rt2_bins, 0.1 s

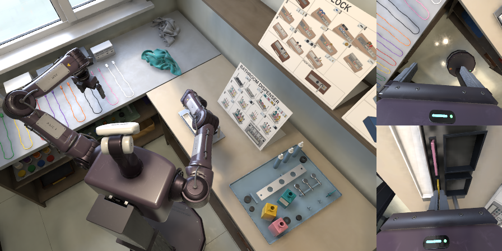R 542 -105 830, -21 -27 -94, 79 -62 0, 3. L 398 444 1152, 0 0 -100, 0 -100 0, 110. Base. Camera -191 -356 2190, 46 23 -86, 35 -93 -6

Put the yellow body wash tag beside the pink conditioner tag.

0 128 128 128 128 128 128 223 128 128 128 128 128 128 0 128 128 128
